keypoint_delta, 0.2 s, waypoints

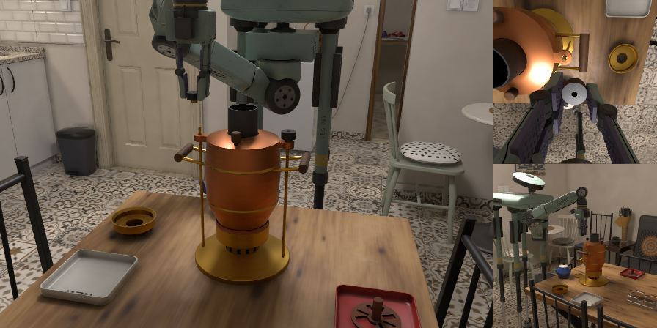R -103 167 859, 1 100 1, -98 0 21, 26. Base. Camera 522, 0 35 94, 100 -1 0

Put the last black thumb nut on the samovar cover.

R511502478493501504507501494 B500500500
